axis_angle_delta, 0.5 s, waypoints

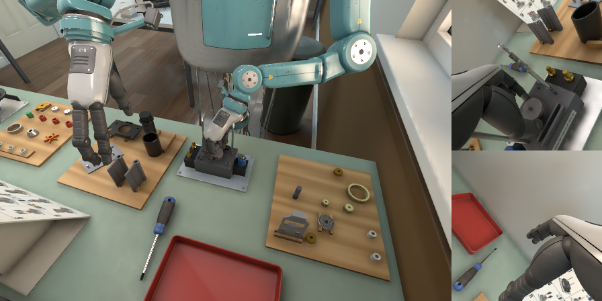R 531 -199 305, 0 0 -100, 100 0 0, 96, tips 15 -12 123, 21 106 124, 4 106 125. L 360 -47 77, 0 0 -100, -80 60 0, 24, tips 14 -21 124, 15 -76 125, 6 -45 67. Base. Camera 801 0 567, -67 -3 -74, -5 100 1

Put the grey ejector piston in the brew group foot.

right position: 0.0 0.0 0.0
left position: -0.1 0.0 4.2; gripper: 2.9; thumb: 0.1 0.5 0.1; index: 0.0 0.1 0.0; middle: 0.0 0.1 0.3
base: 0.0 0.0 0.0
